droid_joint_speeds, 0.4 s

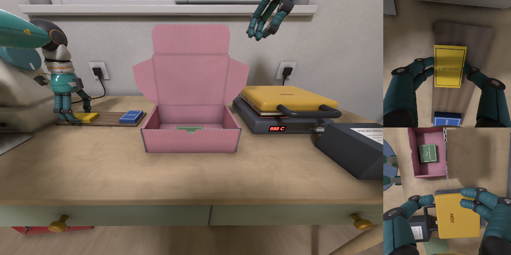R joints 105 60 -66 74 -72 88 -139, 591 -169 1013, 1 30 -95, 100 -2 0, 46, tips 0 -32 129, 12 31 130, -12 31 131. L joints 77 58 -55 59 -106 85 18, 605 400 786, 0 9 -100, 100 3 0, 51, tips 0 38 145, 12 -30 146, -12 -31 146. Torso joints 431. Base. Head 0 31. Camera 193 0 989, 85 0 -52, 0 -100 0

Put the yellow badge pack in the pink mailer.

[0.00, 0.00, 0.00, 0.00, 0.00, 0.00, 0.00, 0.64, 0.000, 0.000, 0.000, 0.000, 0.000, 0.000, 0.000, 0.000, 0.000, 0.01, 0.05, 0.01, 0.08, 0.02, 0.05, 0.03, 0.72, 0.000, -0.004, 0.000, 0.000, 0.003, 0.001, 0.000, 0.000, 0.000, 0.000, 0.000, 0.000, 0.000, 0.00, 0.00]
